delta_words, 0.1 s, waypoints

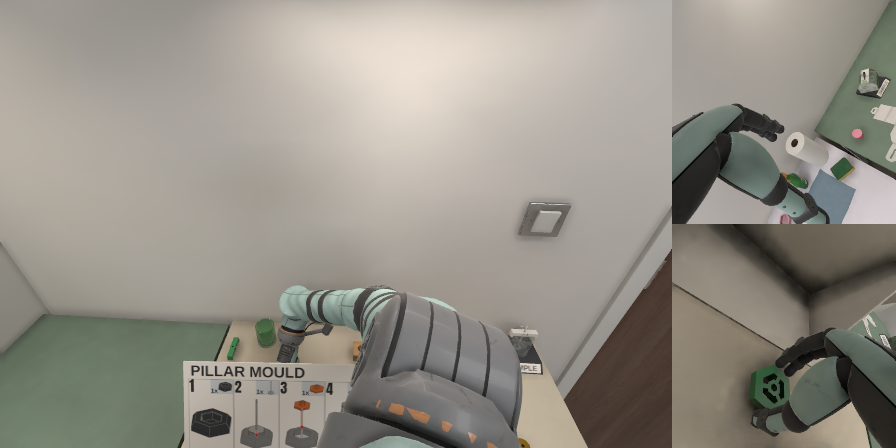R -112 766 447, 0 100 0, -37 0 -93, 48, tips 13 9 105, 20 69 105, 5 70 105. L -472 189 -399, 0 100 0, 92 0 -39, 81, tips 13 10 103, 18 -89 104, 3 -90 105. Base. Head -67 33. Camera 786, 0 55 83, 100 0 0

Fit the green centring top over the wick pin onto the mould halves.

R down 4 tipaway 0 close 10t500504500i500494500m500494500 L right 0 tipaway 0 B500500500 E505500
